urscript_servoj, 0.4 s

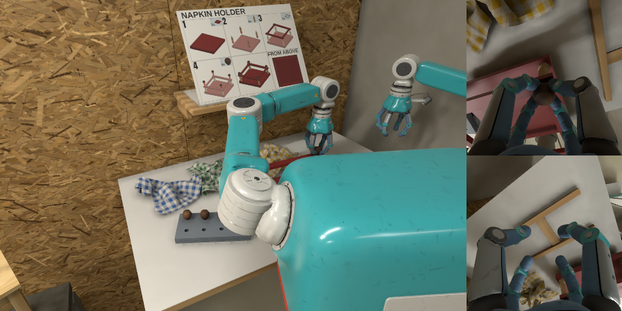R joints 91 58 -64 85 98 -102 -77, 520 -256 173, 0 0 -100, -58 82 0, 51, tips 0 -32 123, 32 0 123, 0 32 123, -32 0 123. L joints 99 22 -71 70 -84 95 22, 495 2 125, -1 0 -100, 70 -72 -1, 18, tips 0 16 121, 17 0 121, 0 -15 121, -15 0 121. Torso joints 375. Base. Camera -369 307 603, 87 -2 -49, -4 -100 -4
servoj([1.5797, 1.0055, -1.1177, 1.4911, 1.7117, -1.7751, -1.3388]) # right
rq_move(153) # right
set_thumb([0.000, -0.032, 0.123]) # right
set_index([0.032, 0.000, 0.123]) # right
set_middle([0.000, 0.032, 0.123]) # right
set_ring([-0.032, 0.000, 0.123]) # right
servoj([1.7261, 0.3799, -1.2310, 1.2134, -1.4665, 1.6641, 0.3880]) # left
rq_move(218) # left
set_thumb([0.000, 0.016, 0.121]) # left
set_index([0.017, 0.000, 0.121]) # left
set_middle([0.000, -0.015, 0.121]) # left
set_ring([-0.015, 0.000, 0.121]) # left
set_torso([0.375])
set_base([0.000, 0.000, 0.0000])

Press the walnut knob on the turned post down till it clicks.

servoj([1.5792, 1.0059, -1.1176, 1.4923, 1.7117, -1.7748, -1.3381]) # right
set_index([0.033, 0.000, 0.123]) # right
servoj([1.7320, 0.3814, -1.2272, 1.2115, -1.4606, 1.6709, 0.3876]) # left
rq_move(249) # left
set_thumb([0.000, -0.009, 0.104]) # left
set_index([-0.019, 0.000, 0.094]) # left
set_middle([0.000, 0.019, 0.094]) # left
set_ring([0.020, 0.000, 0.092]) # left
set_base([0.000, 0.000, 0.0001])
